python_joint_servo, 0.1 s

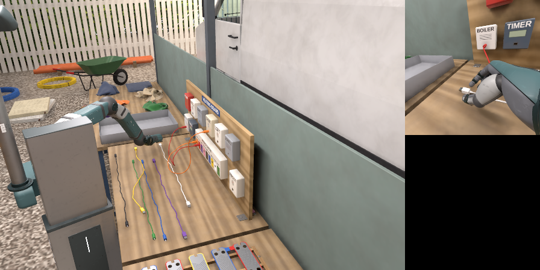R joints 59 78 70 -32 58, 485 -639 57, 73 -23 -64, -21 -97 11, 14, tips 15 27 124, 16 67 126, 6 44 74. Torso joints 707. Base. Camera -1367 160 964, 77 -49 -40, -55 -84 -4
arm.servo_j([1.032, 1.354, 1.228, -0.553, 1.012])
arm.gripper.move(0.014)
arm.move_thumb(0.015, 0.027, 0.124)
arm.move_index(0.016, 0.067, 0.126)
arm.move_middle(0.006, 0.044, 0.074)
torso.move(0.707)
base.move(0.000, 0.000, 0.000)

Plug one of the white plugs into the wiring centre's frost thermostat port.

arm.servo_j([1.038, 1.410, 1.161, -0.544, 1.158])
arm.move_index(0.015, 0.067, 0.125)
